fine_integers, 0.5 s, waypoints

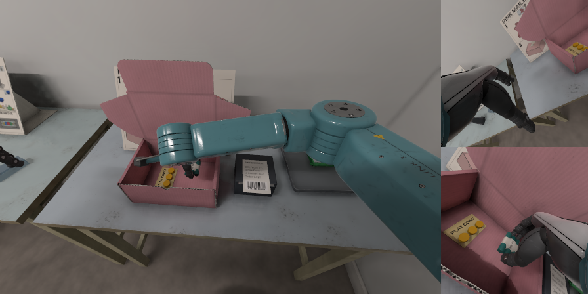R 502 43 82, 0 0 -100, 99 -17 0, 45, tips 16 15 124, 21 75 125, 4 76 125. L 399 418 201, 0 0 -100, -100 0 0, 96, tips 15 12 123, 21 -106 124, 4 -106 125. Base. Head -6 46. Camera 178 -8 492, 69 -7 -72, -10 -99 0
50247,4292,8243,-24002,-20264,40,4521,1561,1535,12409,2125,7529,12535,391,7584,12522,39918,41777,20082,22205,-22213,2,9600,1513,1196,12310,2121,-10564,12425,406,-10617,12530,0,0,0,-1006,7989

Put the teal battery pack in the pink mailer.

50283,4274,2124,-23999,-20266,4,3052,1637,2880,12220,2101,6658,12409,399,7134,12410,39913,41776,20101,22208,-22215,2,9600,1513,1196,12310,2121,-10564,12425,406,-10617,12530,-4,-2,0,-1004,7990
